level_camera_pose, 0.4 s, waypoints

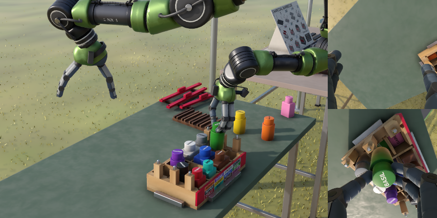R 169 602 1296, -15 98 -10, 41 -3 -91, 27, tips 0 -22 144, 12 22 146, -12 21 147. L -220 437 1170, -16 99 5, 97 15 19, 126, tips 0 75 145, 12 -74 147, -12 -74 147. Base. Camera 1529, 0 39 92, 100 1 0
R542651574485598490541497409027t500500500i500500500m500500500 L445609542484599505597515519126t500500500i500500500m500500500 B500500500

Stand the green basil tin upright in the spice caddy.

R542657574488599489541495409012t500518492i500483494m500483494
